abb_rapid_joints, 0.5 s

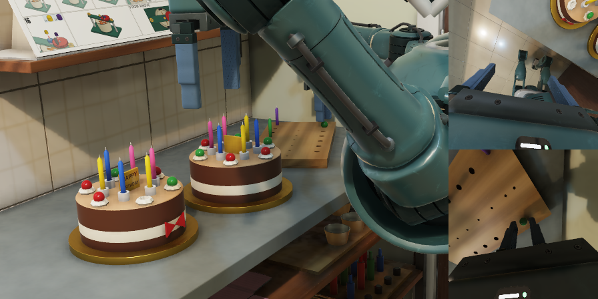R joints 101 71 -99 37 91 -94 -20, 401 -702 51, 0 0 -100, -25 -97 0, 26. L joints 155 43 -111 110 141 -100 62, 307 173 287, 0 0 -100, 0 -100 0, 110. Torso joints 282. Base. Camera -16 891 427, 39 -88 -27, -92 -38 -6
T_ROB_R: MoveAbsJ [101.3,71.2,-98.5,36.8,90.6,-94.4,-20.5], vmax, fine, tool0;
T_ROB_R: g_MoveTo 25.7;
T_ROB_L: MoveAbsJ [154.6,42.9,-111.5,109.8,140.8,-99.6,62.2], vmax, fine, tool0;
T_ROB_L: g_MoveTo 110.0;
Set_torso [281.6];
Set_base [0.0,0.0,0.0];

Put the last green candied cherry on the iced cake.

T_ROB_R: MoveAbsJ [99.2,72.1,-98.1,38.0,91.6,-92.4,-20.0], vmax, fine, tool0;
T_ROB_R: g_MoveTo 22.7;
Set_base [-0.1,-0.1,0.0];
